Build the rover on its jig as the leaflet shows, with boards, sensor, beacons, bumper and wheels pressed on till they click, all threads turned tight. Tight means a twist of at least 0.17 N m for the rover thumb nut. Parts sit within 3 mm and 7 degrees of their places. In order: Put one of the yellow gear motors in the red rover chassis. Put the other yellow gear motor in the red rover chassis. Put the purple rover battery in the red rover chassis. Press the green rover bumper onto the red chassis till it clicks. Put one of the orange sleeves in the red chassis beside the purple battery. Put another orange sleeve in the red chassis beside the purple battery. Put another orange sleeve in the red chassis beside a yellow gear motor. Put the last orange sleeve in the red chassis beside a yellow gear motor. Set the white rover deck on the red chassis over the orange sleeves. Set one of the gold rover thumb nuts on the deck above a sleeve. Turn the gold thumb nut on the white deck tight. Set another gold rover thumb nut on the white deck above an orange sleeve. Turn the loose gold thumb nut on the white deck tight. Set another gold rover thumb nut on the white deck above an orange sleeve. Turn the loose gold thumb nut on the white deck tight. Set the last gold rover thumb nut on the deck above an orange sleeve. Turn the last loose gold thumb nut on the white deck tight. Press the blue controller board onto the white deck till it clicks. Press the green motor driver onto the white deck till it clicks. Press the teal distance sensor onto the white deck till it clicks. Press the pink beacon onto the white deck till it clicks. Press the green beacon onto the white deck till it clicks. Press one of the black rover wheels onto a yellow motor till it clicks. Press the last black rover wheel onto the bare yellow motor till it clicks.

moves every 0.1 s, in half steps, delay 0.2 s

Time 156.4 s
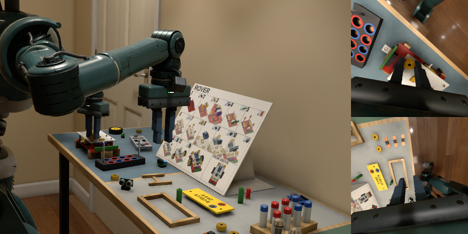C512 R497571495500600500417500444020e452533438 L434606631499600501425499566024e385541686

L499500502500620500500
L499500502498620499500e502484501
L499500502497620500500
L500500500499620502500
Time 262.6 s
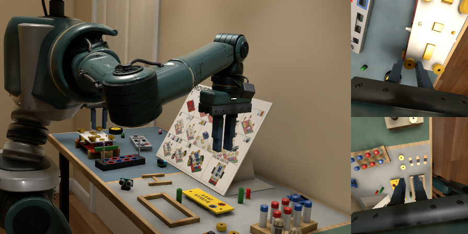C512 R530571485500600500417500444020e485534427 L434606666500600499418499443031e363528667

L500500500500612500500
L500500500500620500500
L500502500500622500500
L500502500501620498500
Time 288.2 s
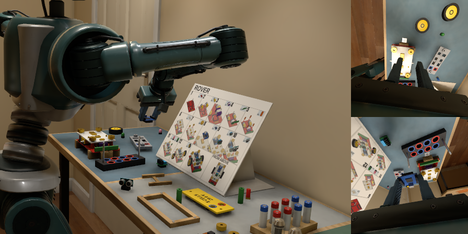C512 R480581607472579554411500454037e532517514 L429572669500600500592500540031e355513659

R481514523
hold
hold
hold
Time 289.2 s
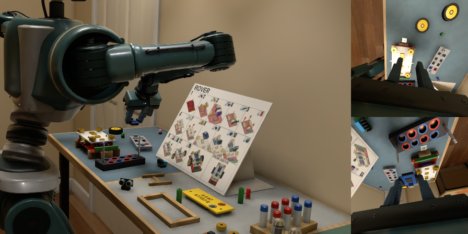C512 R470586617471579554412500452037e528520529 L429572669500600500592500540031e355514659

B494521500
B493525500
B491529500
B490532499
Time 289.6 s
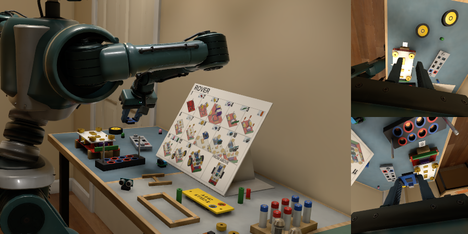C512 R466586622471579554412500452037e523520533 L425572674500600500592500540031e350514664

B490534499
B490536500
B490537500
B489537500
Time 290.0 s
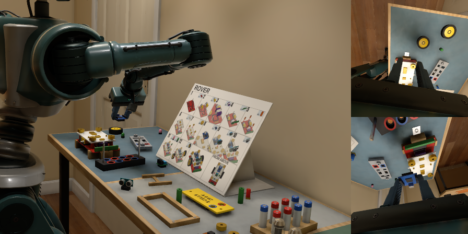C512 R456586631471579554412500453037e513520543 L415572684500600500592500540031e340514674

B489535500
B490533500
B491531499
B492528499
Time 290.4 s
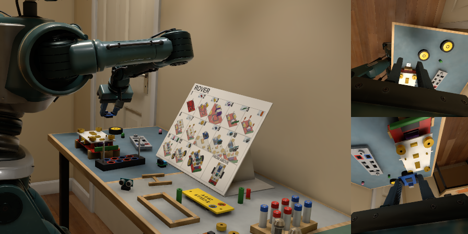C512 R444586643471579554412500453037e502520555 L403572696500600500592500540031e329514686

B493523500
B495519500
B496514500
L501500498 B498509500
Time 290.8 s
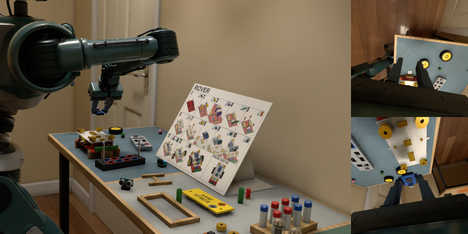C512 R435586652471579554412500453037e493520564 L394572705500600500592500539031e320514695

hold
hold
hold
hold
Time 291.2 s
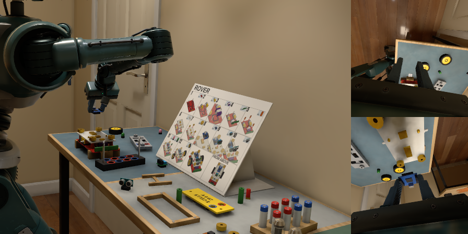C512 R432586656471579554412500453037e490520567 L391572708500600500592500539031e317514698

hold
R493514502
R485530503502498501500
R487548503
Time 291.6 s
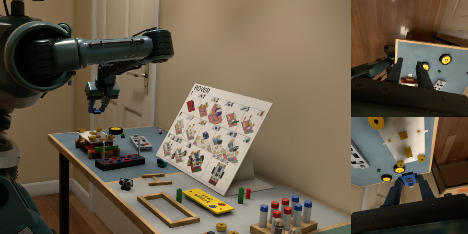C512 R433586655471579554412500453037e490520567 L392572708500600500592500539031e317514698

R497556500
R501552498
R500538500
R500522500
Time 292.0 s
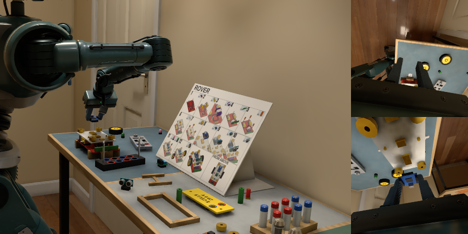C512 R431595656470579554412499452037e489527569 L392572708500600500592500539031e317514698

hold
hold
hold
R497504497500498500500
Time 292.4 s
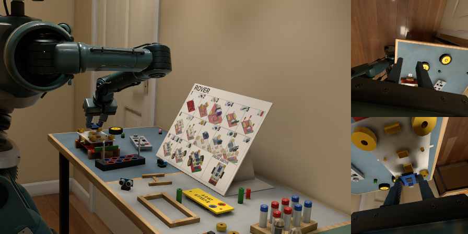C512 R431601656470579554412499452037e489531569 L392572708500600500592500539031e317514698

R497508495500496500500
R497512495500496500500e499498504
R498514499e499502504 Le500500500
R499512502
R500508500
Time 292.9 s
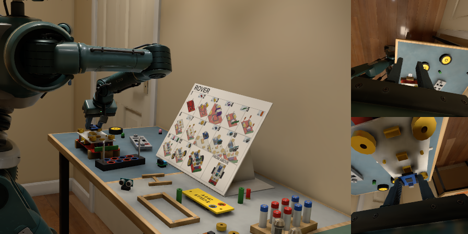C512 R430602655469579553413500450037e489531570 L392572708500600500592500539031e317514698

R500510500
R500512500
R499516502
R499522502
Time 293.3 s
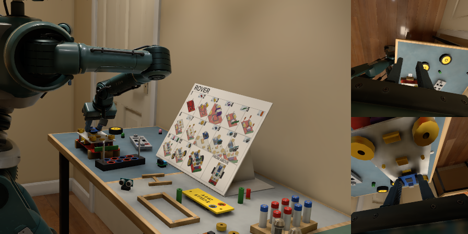C512 R430605655469578553413499450037e489533570 L392572708500600500592500539031e317514698

R499524502
hold
hold
hold
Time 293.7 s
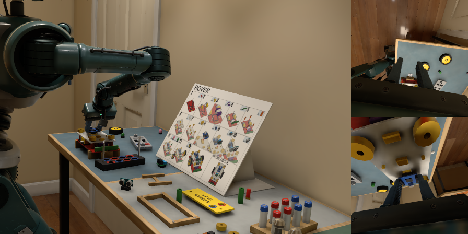C512 R430605655468578554413500450037e489533570 L392572707500600500592500539031e317514698

R501512498
R501506498
R503504497
hold
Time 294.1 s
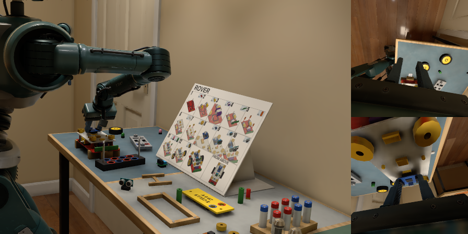C512 R430605655468578554413500450037e489534570 L392572708500600500592500539031e317514698

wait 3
R501506498
hold
R501508498
hold
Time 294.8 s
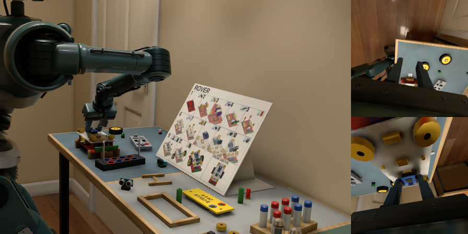C512 R430605655468578554413500450037e489533570 L392572708500600500592500539031e317514698

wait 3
R503508497
R500508497
hold
R498508499
hold
R499508502
hold
R502508501
hold
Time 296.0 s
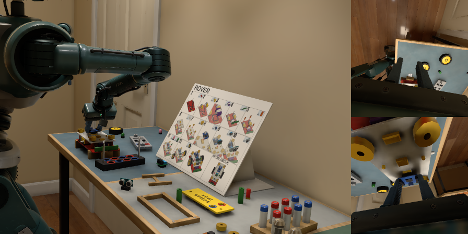C512 R430605655469578554413500450037e489534570 L392572708500600500592500539031e317514698

R503506503
R504506501
R506506499
R504508498
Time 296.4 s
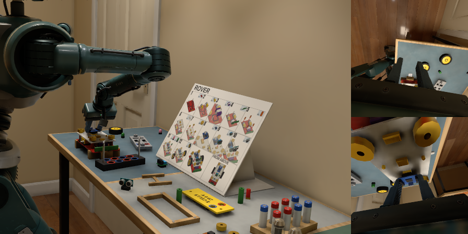C512 R430605655468578553413499450037e489533570 L392572708500600500592500539031e317514698

R505508497
hold
R504508495
R502508494
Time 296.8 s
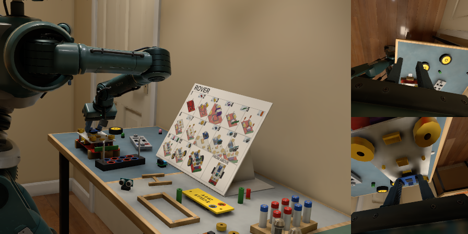C512 R430605655468578554414499450037e489534569 L392572708500600500592500539031e317514698

hold
R499508494
R498508496
R495508496
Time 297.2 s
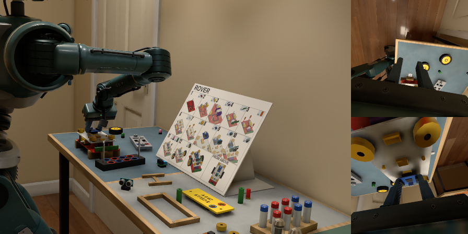C512 R430605655468578554413500450037e489534569 L392572708500600500592500539031e317514698

R494508498
R493508499
R492508501
R490508502
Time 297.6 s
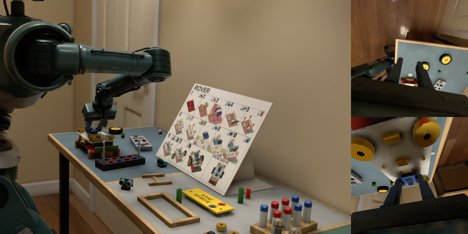C512 R430605655469578554413500450037e489534569 L392572708500600500592500539031e317514698

R491508505
R493506505
R493506505
R496506505
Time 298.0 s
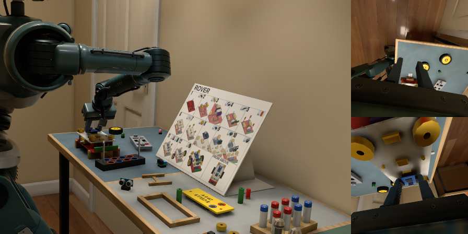C512 R430605655470579554413500451037e489534570 L392572707500600500592500539031e317514698

R499506504
R500506503
R503506503
R507506501
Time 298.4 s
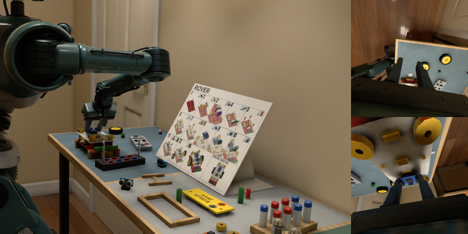C512 R430605656469579553413499450037e489534570 L392572708500600500592500539031e317514698

hold
R508508499
R510508498
R511508493
